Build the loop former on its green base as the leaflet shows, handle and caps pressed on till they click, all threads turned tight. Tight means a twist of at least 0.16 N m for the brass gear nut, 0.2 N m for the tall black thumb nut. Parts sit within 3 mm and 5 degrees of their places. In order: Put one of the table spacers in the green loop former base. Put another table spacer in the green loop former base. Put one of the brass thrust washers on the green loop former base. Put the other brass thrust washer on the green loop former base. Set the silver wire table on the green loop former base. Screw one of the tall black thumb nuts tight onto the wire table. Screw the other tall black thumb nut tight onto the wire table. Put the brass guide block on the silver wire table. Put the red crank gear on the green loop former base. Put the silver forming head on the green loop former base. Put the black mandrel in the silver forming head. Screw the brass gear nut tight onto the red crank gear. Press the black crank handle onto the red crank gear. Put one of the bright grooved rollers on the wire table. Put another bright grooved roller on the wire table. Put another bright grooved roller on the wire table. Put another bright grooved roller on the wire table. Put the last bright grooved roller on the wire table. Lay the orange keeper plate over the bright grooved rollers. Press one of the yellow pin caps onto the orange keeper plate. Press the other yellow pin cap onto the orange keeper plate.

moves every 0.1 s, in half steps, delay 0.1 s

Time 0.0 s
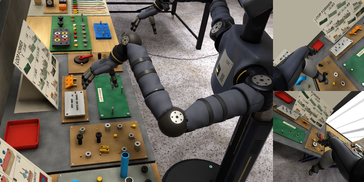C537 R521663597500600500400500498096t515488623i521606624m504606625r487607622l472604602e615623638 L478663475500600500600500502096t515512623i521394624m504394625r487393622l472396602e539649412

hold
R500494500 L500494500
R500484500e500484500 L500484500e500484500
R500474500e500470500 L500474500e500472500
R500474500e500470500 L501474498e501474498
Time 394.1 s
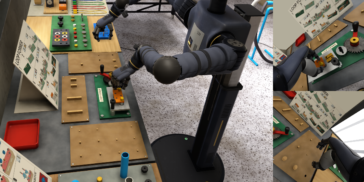C537 R467686615500600500407500463052t515513625i523580625m507581626r490540566l478539560e544628684 L495702523500600500598500520017t515476624i516431625m507456568r490460561l479461555e535628453

Lm500500505r500500502l500500502
Lr500500502l500500502
Li500499500r500500502
Ll500500502
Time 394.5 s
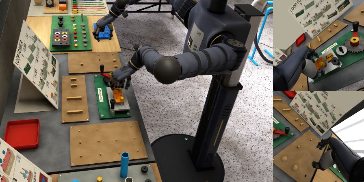C537 R467686615500600500407500463052t515513625i523580625m507581626r490540566l478539560e544628684 L495702523500600500598500520032t515485624i515421625m507456574r490460565l479461558e535628453

hold
L500488500
L500466500
L501442492
L507424479500502500500e527450477
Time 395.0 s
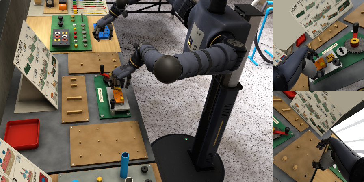C537 R467686615500600500407500463052t515513625i523580625m507581626r490540566l478539560e544628684 L495698523500600500598500520032t515486624i515421625m507456574r490460566l479461559e535626452

L511422459500506500500
L519436436500508500500
L524458414500510500500
L525480402501510498500
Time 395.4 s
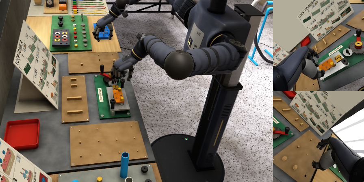C537 R467686616500600500407500463052t515513625i523580625m507581626r490540566l478539560e544628684 L497683515500600500599500517032t515486624i515421625m507456574r490460566l479461559e545617443

L525494400501510498500e603510427
L525500402500510500500e609514434
L523502410500510500500e606518445
L521504420498510499500
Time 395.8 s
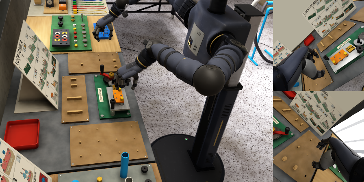C537 R467686615500600500407500463052t515513625i523580625m507581626r490540566l478539560e544628684 L502681492500600500600500508032t515486624i515421625m507456574r490460566l479461559e572620424

L519508436498508499500
L513512454500506500500
L507512473
hold
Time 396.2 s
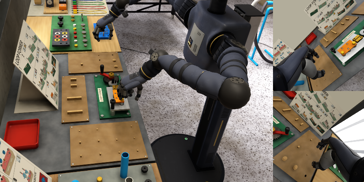C537 R467686615500600500407500463052t515513625i523580625m507581626r490540566l478539560e544628684 L506682480500600500600500503032t515486624i515421625m507456574r490460566l479461559e583624420

hold
L500500500
hold
hold
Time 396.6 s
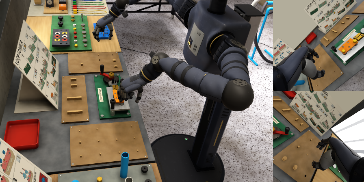C537 R467686615500600500407500463052t515513625i523580625m507581626r490540566l478539560e544628684 L506683479500600500600500503032t515486624i515421625m507456574r490460566l479461559e584625419

L500500500
hold
hold
hold
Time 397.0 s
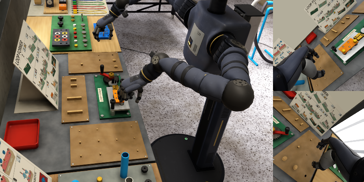C537 R467686615500600500407500463052t515513625i523580625m507581626r490540566l478539560e544628684 L506683479500600500600500503032t515486624i515421625m507456574r490460566l479461559e584625419

hold
hold
hold
hold
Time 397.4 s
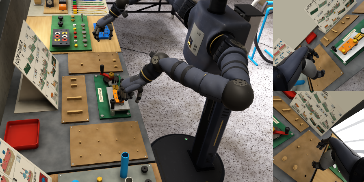C537 R467686615500600500407500463052t515513625i523580625m507581626r490540566l478539560e544628684 L506683479500600500600500503032t515486624i515421625m507456574r490460566l479461559e584625419

done
